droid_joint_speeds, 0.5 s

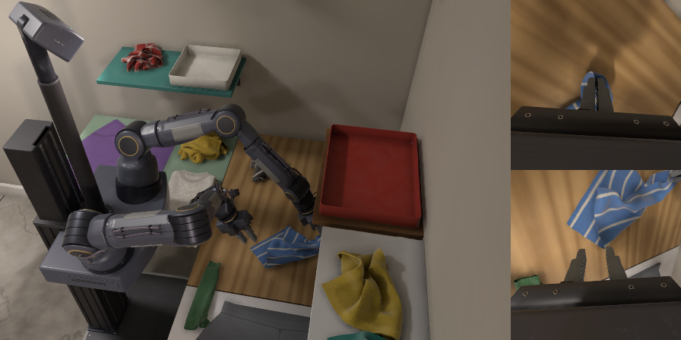R joints -5 71 37 106 -110 61 25, 470 44 858, 48 2 -88, 88 -5 48, 30. L joints -2 73 1 60 -43 28 59, 714 141 821, 44 -2 -90, 40 -89 22, 2. Torso joints 567. Base. Camera 681 -927 2154, -13 70 -70, 99 16 -2

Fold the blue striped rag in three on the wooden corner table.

[-0.25, 0.18, -0.09, -0.10, -0.17, 0.21, 0.27, 0.73, 0.00, 0.00, 0.00, 0.00, 0.00, 0.00, 0.00, 0.96, 0.000, 0.000, 0.000, 0.000]
